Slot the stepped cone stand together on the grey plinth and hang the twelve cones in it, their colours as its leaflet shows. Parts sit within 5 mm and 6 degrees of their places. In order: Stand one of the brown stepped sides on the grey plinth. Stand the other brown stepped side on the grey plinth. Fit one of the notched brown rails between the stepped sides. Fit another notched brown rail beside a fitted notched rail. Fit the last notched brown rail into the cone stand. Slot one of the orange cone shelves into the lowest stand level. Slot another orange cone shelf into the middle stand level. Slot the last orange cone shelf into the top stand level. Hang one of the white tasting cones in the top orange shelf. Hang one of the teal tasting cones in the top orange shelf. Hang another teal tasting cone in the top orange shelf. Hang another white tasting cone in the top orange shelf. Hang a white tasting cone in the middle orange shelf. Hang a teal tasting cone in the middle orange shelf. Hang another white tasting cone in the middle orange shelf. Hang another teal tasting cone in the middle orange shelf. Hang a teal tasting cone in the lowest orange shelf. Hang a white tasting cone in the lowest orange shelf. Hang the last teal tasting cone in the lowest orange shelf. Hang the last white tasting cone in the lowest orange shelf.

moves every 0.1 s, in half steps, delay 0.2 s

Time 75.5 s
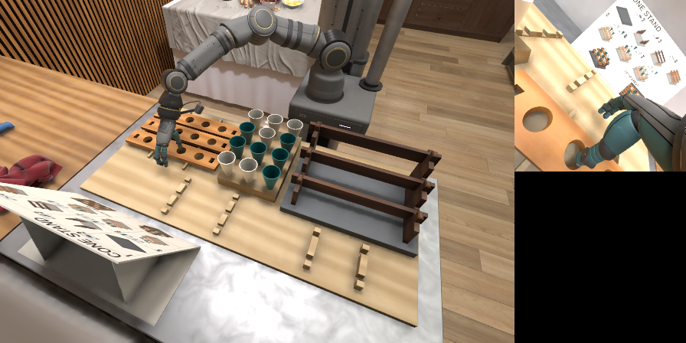C550 R433651391500600500462500408070t513498604i518581605m504581605e499583463

R489498470
R490484478
R492472501
R493466526
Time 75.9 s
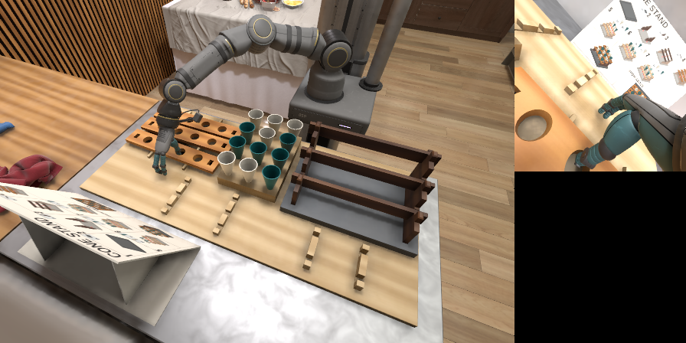C550 R431652386500600500462500408070t513497604i518581605m504581605e499588458

R491470555
R488478566
R488486566
R491490557
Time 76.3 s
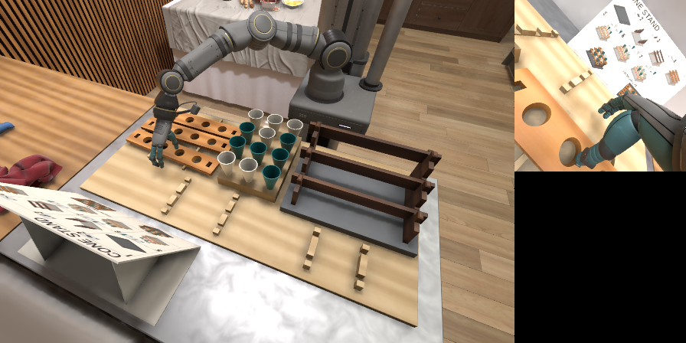C550 R430647393500600500462500408070t513498604i518581605m504581605e499584463

R494494536
R498496518
hold
hold
